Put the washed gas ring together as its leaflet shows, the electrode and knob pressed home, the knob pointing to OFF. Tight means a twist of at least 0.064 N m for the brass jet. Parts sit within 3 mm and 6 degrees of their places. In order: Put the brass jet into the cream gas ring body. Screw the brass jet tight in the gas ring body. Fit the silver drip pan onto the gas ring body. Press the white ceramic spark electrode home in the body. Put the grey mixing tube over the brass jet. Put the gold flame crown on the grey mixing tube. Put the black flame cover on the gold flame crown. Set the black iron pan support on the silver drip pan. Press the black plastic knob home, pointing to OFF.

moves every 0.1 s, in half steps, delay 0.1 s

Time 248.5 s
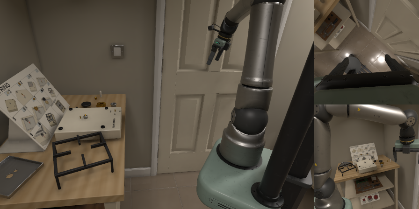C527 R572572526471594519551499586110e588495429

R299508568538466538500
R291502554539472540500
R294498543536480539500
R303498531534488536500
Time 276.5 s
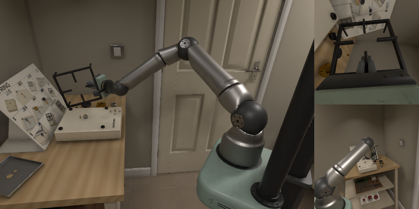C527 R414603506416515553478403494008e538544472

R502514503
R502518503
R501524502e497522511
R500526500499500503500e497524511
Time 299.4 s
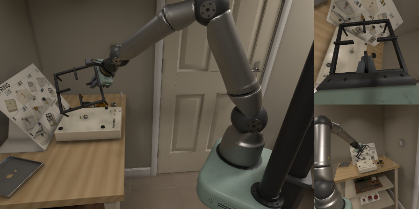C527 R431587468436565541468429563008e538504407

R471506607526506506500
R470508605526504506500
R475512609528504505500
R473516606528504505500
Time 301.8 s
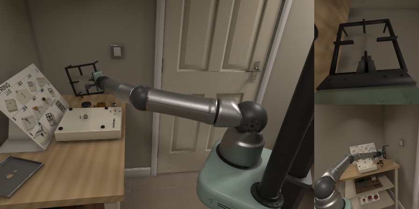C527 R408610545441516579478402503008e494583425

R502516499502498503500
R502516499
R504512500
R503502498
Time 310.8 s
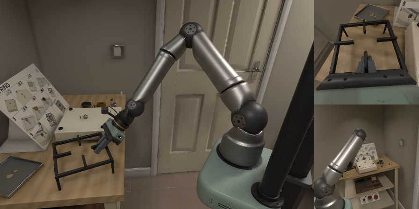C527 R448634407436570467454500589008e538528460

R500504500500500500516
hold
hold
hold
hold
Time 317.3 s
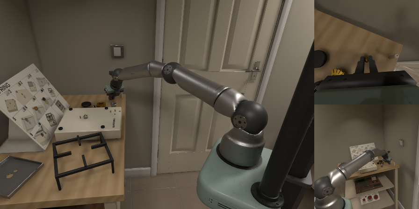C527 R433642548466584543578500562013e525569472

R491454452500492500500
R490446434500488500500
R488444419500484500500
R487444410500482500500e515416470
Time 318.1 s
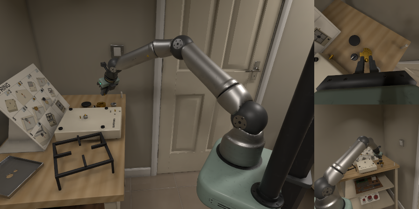C527 R429620514457584534563500578013e532537462

R484490396499482498500
R485500393499482498500
R484504392500482500500
R482504393500482500500
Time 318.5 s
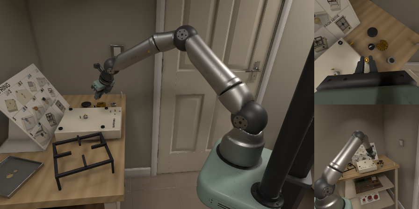C527 R426618491453584528552500586013e532529454

R483504399498484501500
R486506409498486501500
R491506429500488500500
R493508451499490498500
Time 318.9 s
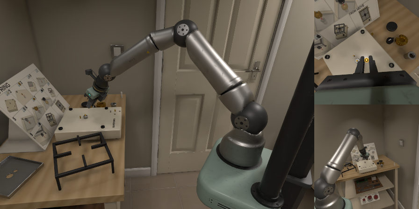C527 R423620469450584522541500591013e530525447

R494508473
R498508489
hold
hold
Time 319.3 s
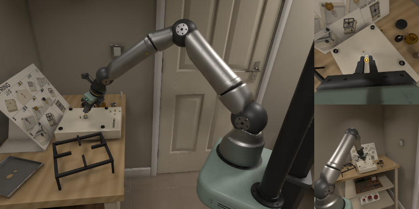C527 R422621464450584520538500593013e529525446

hold
hold
R497502502
R491504505
R485508506
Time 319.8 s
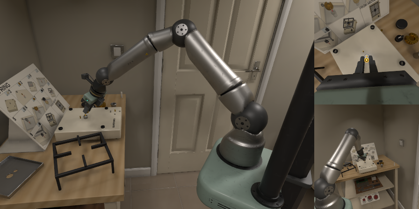C527 R422622464450584520538500592013e528526447

R483512507
R488516507
R495518503
R498514501
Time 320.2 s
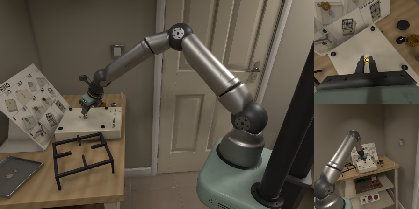C527 R419625466450584520538500592013e526529448

R500508500
hold
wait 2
R501502502500500500510
hold
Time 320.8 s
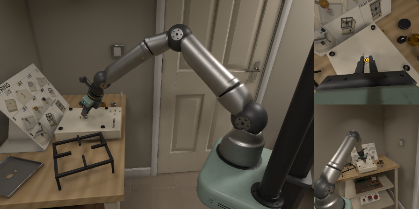C527 R419626466450584520538500593013e525530448

hold
hold
R499498498501492497500
R499498498499476494500
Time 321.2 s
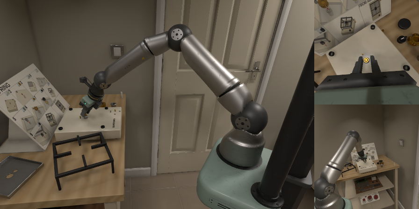C527 R419626466450584520537500593023e526530449

R499498498497456488500
R500500500496438481500
R501500497499426478500
R502502499502416476500e484582540
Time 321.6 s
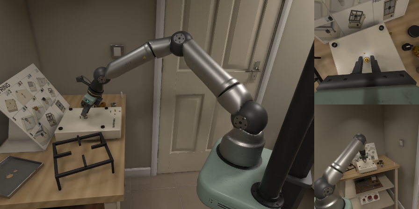C527 R419626465456590501500499600023e529544465

R501502497506410474500
R501504497511408475500
R503504498515408478500
R504502500519408480500
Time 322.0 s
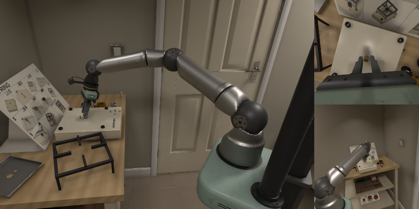C527 R419626465480597484436499577023e518559462

R503504501523408484500
R503502501526408489500
R501502502524410493500
R501500502517410497500
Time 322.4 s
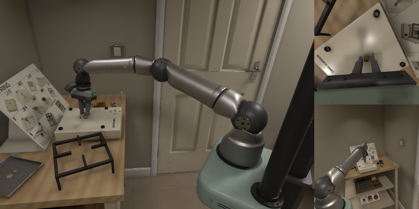C527 R420627465499600495401499517023e510564453

R500500500507408500500
R501498502503408501500
R501502502500410500500
R499502498500412500500
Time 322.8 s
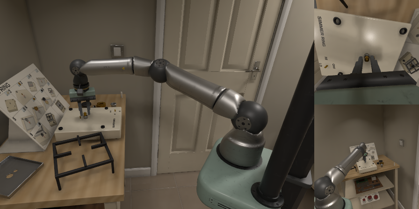C527 R420627465500600500414500449023e510565454

R500500500500418500500
R500500500500438500500
R500500500500460500477
R499500498500482500500
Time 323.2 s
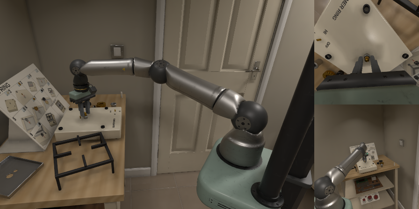C527 R420627465500600500453500412023e510566455

R501500502502496499500
hold
R500500500500506500500
R500502500500522500500
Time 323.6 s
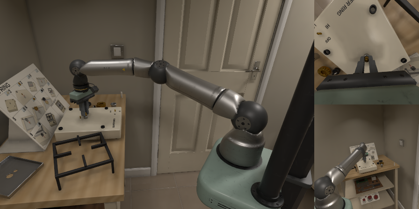C527 R420627465500600500457500410013e510566455

R500502500500544500500
R500502500500572500500
R500502500500594500500
R500502500500602500500
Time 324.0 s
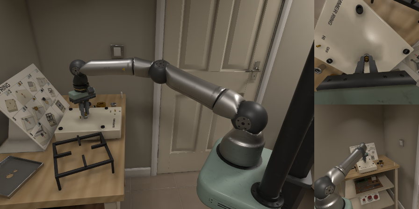C527 R420627465500600500423500436013e510565454

R500502500500604500500
R500502500500604500500
R500502500500604500500
R500502500500606500500
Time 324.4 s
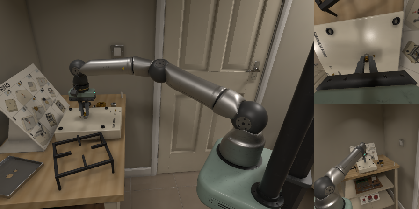C527 R420627465500600500401500511013e509563453

R500502500500606500500
R500502500500604500500e498488492
R500502500500604500500
R500502500500606500500
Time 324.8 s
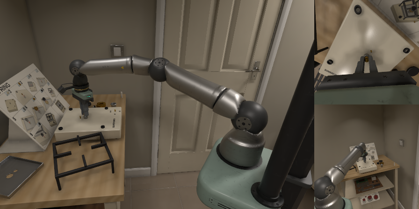C527 R420627465500600500440500580013e509561451

R500502500500606500500
R500500500500604500500
R500500500500604500500
R500500500500606500500
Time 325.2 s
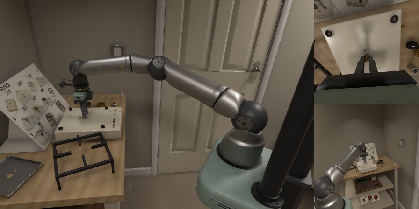C527 R420627465500600500517500599013e509560450

R500500500500606500500
R500500500500604500500
R500500500500604500500
R500500500500606500500
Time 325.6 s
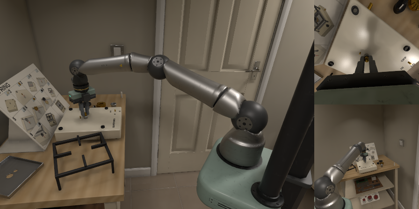C527 R420627465500600500583500556013e508558449

R500500500500604500500
R500500500500604500500
R500500500500606500500
R500500500500606500500
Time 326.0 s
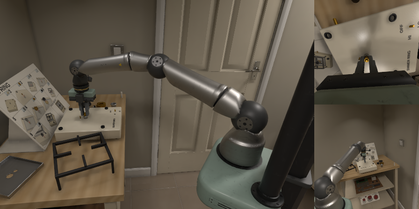C527 R420627465500600500598500478013e508557447

R500500500500604500500e500502500
R501500502500602500500
R501500502500594500500
R500500500500572500500
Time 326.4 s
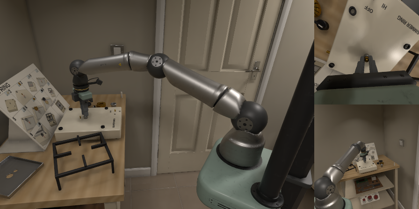C527 R420627465500600500553500415013e508556446

R500500500500546500500
R500500500500522500500
hold
hold
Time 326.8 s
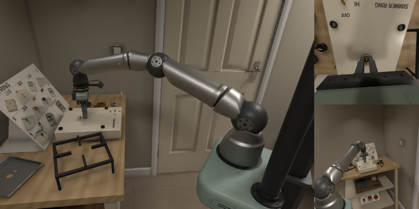C527 R420627465500600500525500403013e508556446

R500500500500480500510
R500500500500456500500
R500500500500426500500
R500500500500402500500
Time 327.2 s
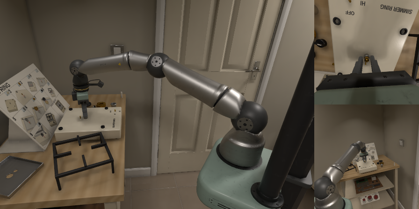C527 R420627465500600500547500412023e508557447

R501500502500392500500
R501500502500390500500
R500500500500388500500
R497500499501388502500
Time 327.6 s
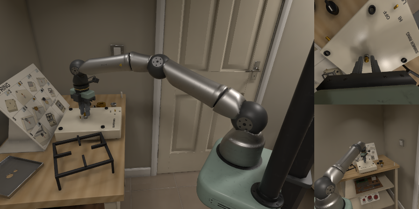C527 R420627465500600500597500476023e508559449

R498500501501388502500
R500500500500388500500
R500500500500388500500
R500500500500388500500
